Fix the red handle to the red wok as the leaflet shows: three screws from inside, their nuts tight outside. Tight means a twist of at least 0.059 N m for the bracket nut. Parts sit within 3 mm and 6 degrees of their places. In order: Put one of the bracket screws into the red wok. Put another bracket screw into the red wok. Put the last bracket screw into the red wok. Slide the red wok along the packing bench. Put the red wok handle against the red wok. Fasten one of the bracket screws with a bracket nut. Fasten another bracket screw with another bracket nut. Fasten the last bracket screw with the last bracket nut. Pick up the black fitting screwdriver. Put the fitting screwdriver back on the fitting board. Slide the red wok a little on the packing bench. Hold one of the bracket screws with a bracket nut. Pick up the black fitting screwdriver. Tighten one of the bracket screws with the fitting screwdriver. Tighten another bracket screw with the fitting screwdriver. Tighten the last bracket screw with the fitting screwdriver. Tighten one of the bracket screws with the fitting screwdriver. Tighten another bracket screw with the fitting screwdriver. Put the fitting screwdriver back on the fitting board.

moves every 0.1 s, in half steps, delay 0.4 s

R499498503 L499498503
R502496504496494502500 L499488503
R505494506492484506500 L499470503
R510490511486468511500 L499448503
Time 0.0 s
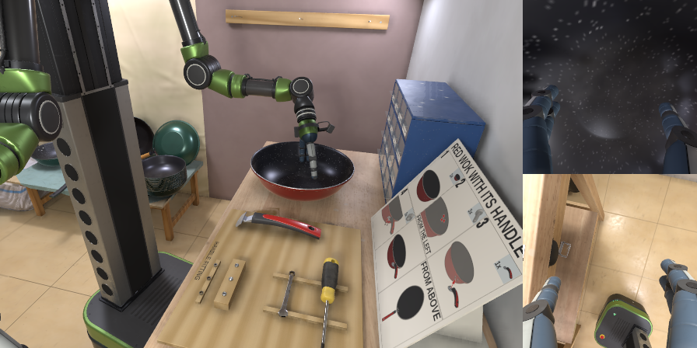C529 R401621318505597478400504494126t500425646i512574647m488574647e379556415 L541621486512599490504489401126t500575645i512426647m488426647e452559536

R517486516478454515500 L499426503
R521484521474440519500 L499412503
R524480522470430521500 L499408503
R525478524468426522500 L496422502503506496500
R525478524467424523500 L493448499505514491500
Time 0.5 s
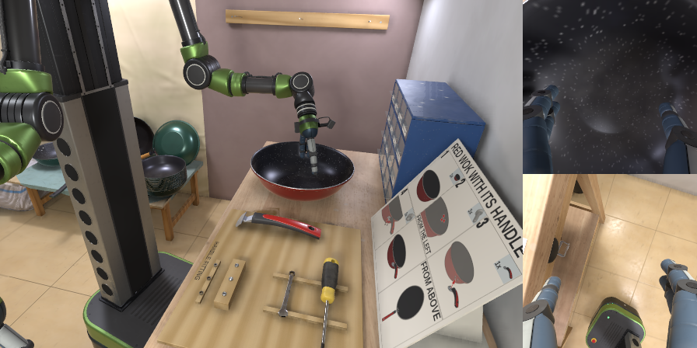C529 R402620318504596473401500483126t500425646i512574647m488574647e379557416 L541616486512599490504489401126t500575645i512426647m488426647e452559536

R526476525466422521500 L488468497511526481500
R527476525468420520500 L483478497516538472500
R527474525468420520500 L479478499520550464500
R527474525468420520500 L479478501524558457500
R528474526469420519500 L477476502527564456500
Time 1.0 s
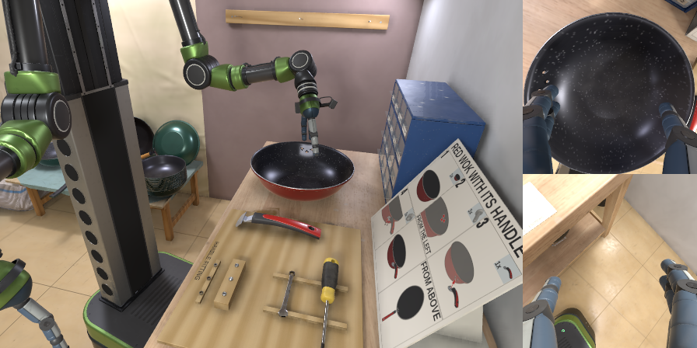C529 R406617322507590457419480445126t500425646i512574647m488574647e380558422 L541601486514599490501490401126t500575645i512426647m488426647e452559536

R528472526469420519500 L478476506527566456500
R531474527470420521500 L481476507527566456500
R531472527470420521500 L482478509528568457500
R531472527472420520500 L482478509529568459500
R532472529474418519500 L480478510530568461500
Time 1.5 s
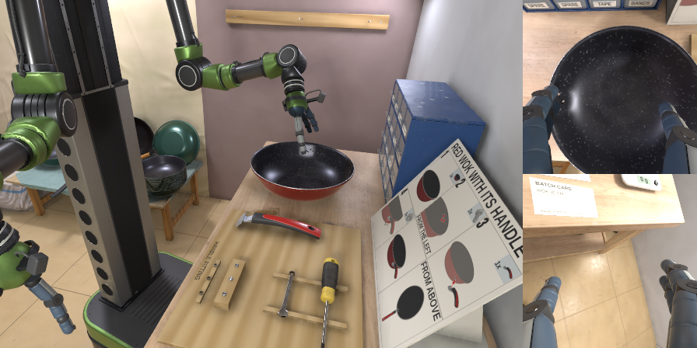C529 R413611326525580445468453418126t500425646i512574647m488574647e381560428 L537596486538592496464511407126t500575645i512426647m488426647e445560537

R533472531475418521500 L480478510531570463500
R534470530475418521500 L480480510532570465500
R534470530476418523500 L479480508534572468500
R534468530476418523500 L479482508534572470500
R537468531476418525500 L478482509534574475500
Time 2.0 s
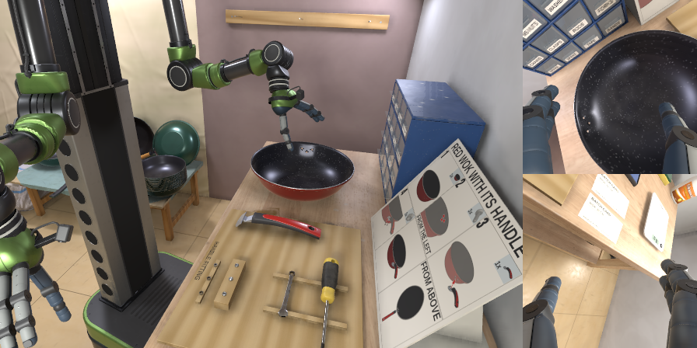C529 R420606332545574449522436427126t500425646i512574647m488574647e381560431 L534591487561579489434543438126t500575645i512426647m488426647e437561540

R536468529477420527500 L475484512535574476500
R536468529478420528500 L471484514534574479500
R537468531479420530500 L468484517534574479500
R535468532482420531500 L465484524534574479500
R535466532483420533500 L460486533536574478500
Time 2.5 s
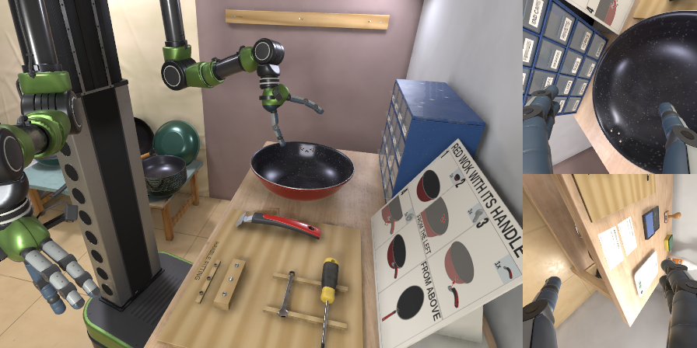C529 R428600338557575466566433465126t500425646i512574647m488574647e382560432 L531587488567569473427567489126t500575645i512426647m488426647e432561542

R536464529483420533500 L456486546538572477500
R537464531482422536500 L451490559539572475500
R539464530482422537500 L446490573537566471500
R538464533483424539500 L442492583535560467500
R539462535484424541500 L446492582531550467500
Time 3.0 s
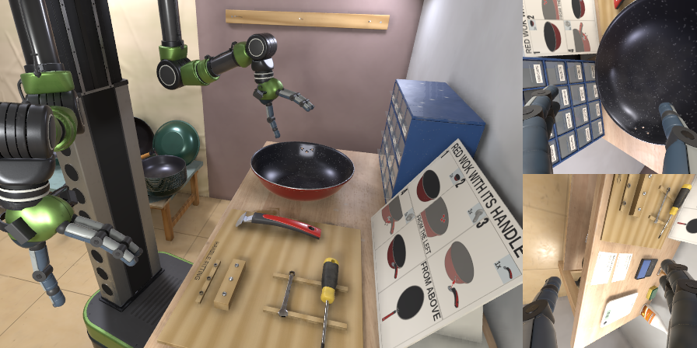C529 R435594344553584488584449517126t500425646i512574647m488574647e385560430 L524584492559568456446574541126t500575645i512426647m488426647e428561545

R539462535485424543500 L453492574528538471500
R540466536486428545500 L467492551520524477500
R538468533488434544500 L481496529
R533472531490444540500 L491498513
R526478525493454532500
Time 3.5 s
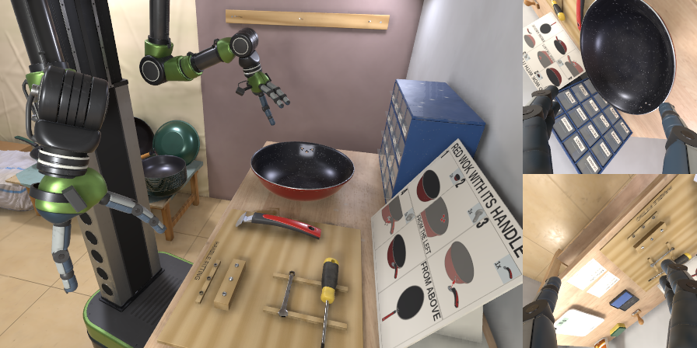C529 R442588350534594500574473562126t500425646i512574647m488574647e390559428 L514583505552568449482567572126t500575645i512426647m488426647e412559551

R516484519495470522500 L497500504500500500500
hold
hold
L498498501
R499500503500498500500
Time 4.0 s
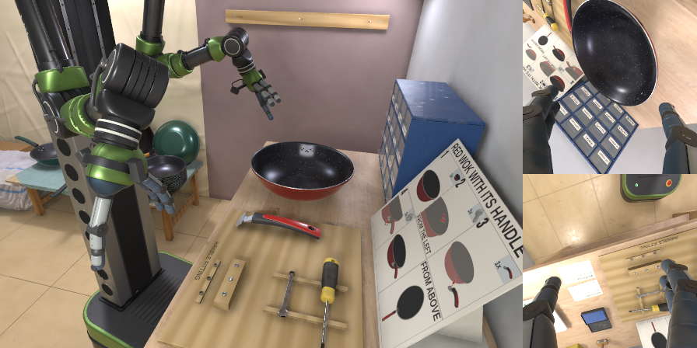C529 R449582356503600501541498591126t500425646i512574647m488574647e397558428 L510582511554567449497562579126t500575645i512426647m488426647e402557553

hold
hold
R498498501 B501501501
B506509507
B513523517
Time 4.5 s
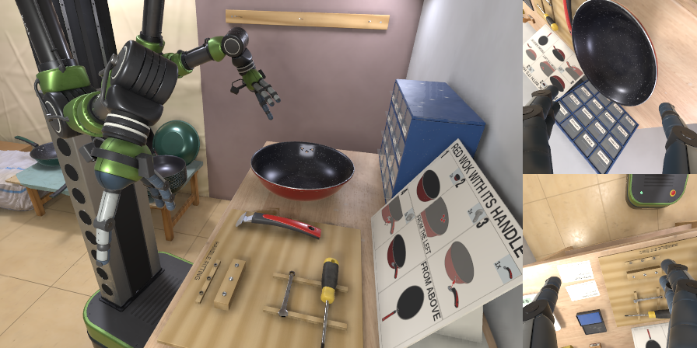C529 R449581357500600500537500593126t500425646i512574647m488574647e398558428 L510582511554567449497562579126t500575645i512426647m488426647e402557553

B520535525
B524541530
B523540529
B518532523
B510518513
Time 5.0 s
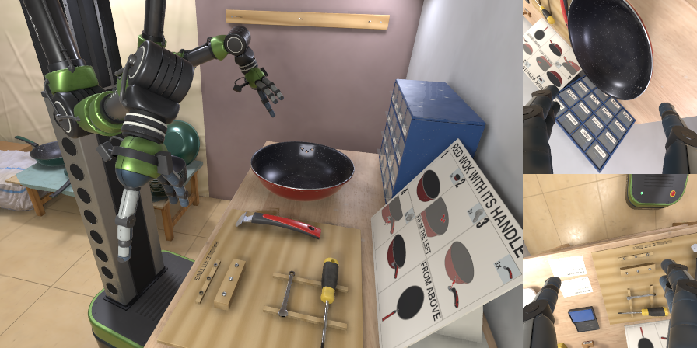C529 R459581362500600501534499594126t500425646i512574647m488574647e404558431 L514581518556567451495561579126t500575645i512426647m488426647e406557556

hold
hold
hold
hold
hold
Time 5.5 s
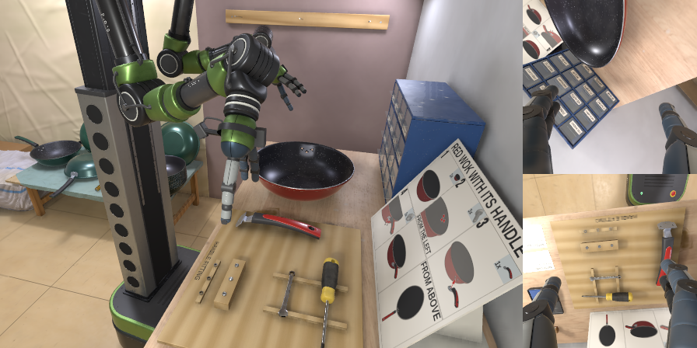C529 R489581382498600500526501597126t500425646i512574647m488574647e427558444 L532583542558568455487562577126t500575645i512426647m488426647e418557569

hold
hold
hold
hold
hold
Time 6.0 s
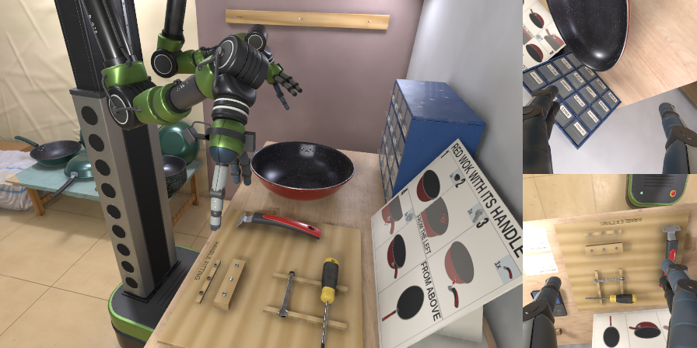C529 R486581379500600500526500596126t500425646i512574647m488574647e427558444 L529582539559567456488562578126t500575645i512426647m488426647e418557568

R497500499
hold
hold
R499500503 L499502503
R496510502e500512500 L496510502e500512500
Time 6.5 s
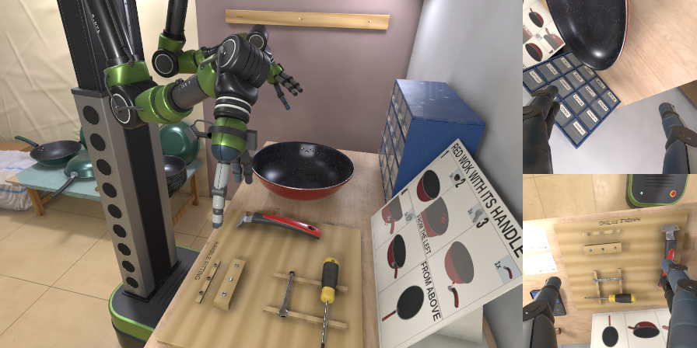C529 R486581379500600500526500597126t500425646i512574647m488574647e427558444 L529582539559567455488562578126t500575645i512426647m488426647e417557569

R496526500e500528500 L496526502e500528500
R496546502e500544500 L496546502e500544500
R498560501e498552501 L498560501e498552501
R499564503e498556501 L500564500e498554501
R499560503e498556501 L500560500e500554500
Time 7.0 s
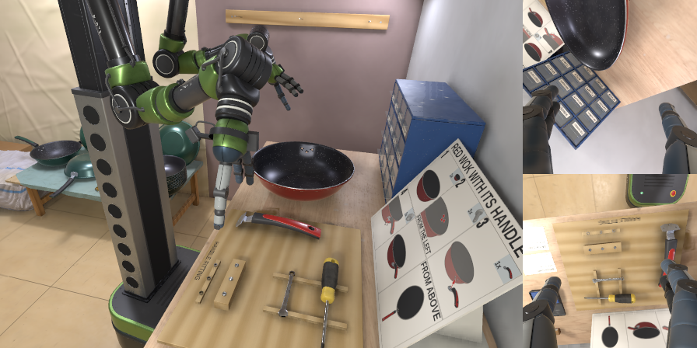C529 R486582379499600500526500597126t500425646i512574647m488574647e427558444 L530583539559567455488562578126t500575645i512426647m488426647e418557569

R498548501e502554499 L499548503e502556499
R498530501e505544496 L496530502e504546498
L496514502
hold
hold
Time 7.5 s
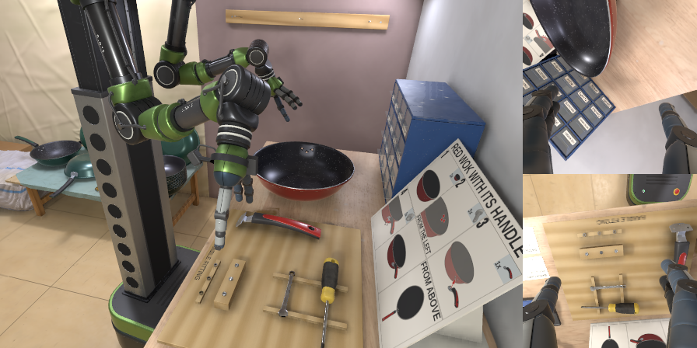C529 R486594379499600500526500597126t500425646i512574647m488574647e426568444 L530595539559567455488562578126t500575645i512426647m488426647e417567569

hold
hold
hold
hold
hold
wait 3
